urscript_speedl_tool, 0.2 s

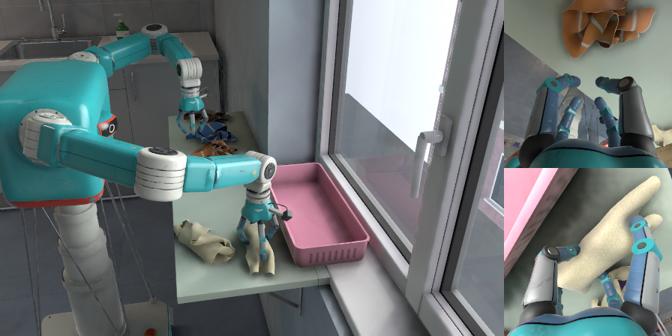R 10 733 985, 0 100 -1, -99 -1 -16, 37, tips 0 -24 124, 75 0 122, 0 27 124, -75 0 122. L -212 630 1482, -2 100 -1, 99 2 17, 34, tips 0 24 123, 24 0 123, 0 -24 123, -24 0 123. Base. Camera 768, 0 47 88, 100 1 0

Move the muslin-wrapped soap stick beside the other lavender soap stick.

speedl(in_tool([0.001, 0.024, 0.034, 0.00, 0.00, 0.00]), a=5) # right
rq_move(209) # right
set_thumb([0.000, 0.000, 0.000]) # right
set_index([0.000, 0.000, 0.000]) # right
set_middle([0.000, 0.000, 0.000]) # right
set_ring([0.000, 0.000, 0.000]) # right
speedl(in_tool([0.000, 0.000, 0.000, 0.00, 0.00, 0.00]), a=5) # left
rq_move(185) # left
set_thumb([0.000, 0.000, 0.000]) # left
set_index([0.000, 0.000, 0.000]) # left
set_middle([0.000, 0.000, 0.000]) # left
set_ring([0.000, 0.000, 0.000]) # left
set_base([0.000, 0.000, 0.00])
